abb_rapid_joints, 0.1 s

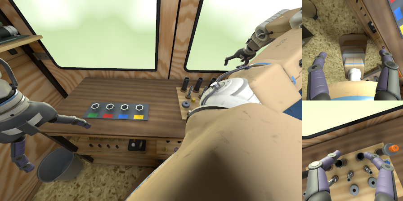R joints 39 128 -82 66 -31 25 -134, 44 -899 232, 20 -53 -83, -96 -26 -7, 56, tips 0 -37 146, 0 36 146. L joints 135 -11 -107 81 -71 45 -86, 347 -2 253, 0 0 -100, 0 -100 0, 126, tips 0 75 146, 0 -74 147. Torso joints 430. Base. Head -52 45. Camera 75 -68 541, 43 -55 -71, -79 -62 0
T_ROB_R: MoveAbsJ [39.0,127.8,-81.7,65.8,-30.7,24.8,-134.0], vmax, fine, tool0;
T_ROB_R: g_MoveTo 55.9;
T_ROB_R: Set_thumb [0.0,-36.7,146.0];
T_ROB_R: Set_index [0.0,35.8,146.4];
T_ROB_L: MoveAbsJ [134.7,-11.4,-106.8,80.9,-70.7,44.8,-86.2], vmax, fine, tool0;
T_ROB_L: g_MoveTo 126.1;
T_ROB_L: Set_thumb [0.0,74.6,146.0];
T_ROB_L: Set_index [0.0,-74.0,146.6];
Set_torso [430.0];
Set_base [0.0,0.0,0.0];
Set_head [-52.0,45.0];

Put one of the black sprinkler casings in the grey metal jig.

T_ROB_R: MoveAbsJ [40.0,127.7,-84.1,64.5,-30.1,24.0,-138.2], vmax, fine, tool0;
T_ROB_R: g_MoveTo 56.0;
T_ROB_R: Set_thumb [0.0,-36.5,146.0];
T_ROB_R: Set_index [0.0,35.6,146.6];
T_ROB_L: MoveAbsJ [134.6,-11.4,-106.8,80.9,-70.7,44.8,-86.2], vmax, fine, tool0;
Set_base [0.1,0.0,0.0];
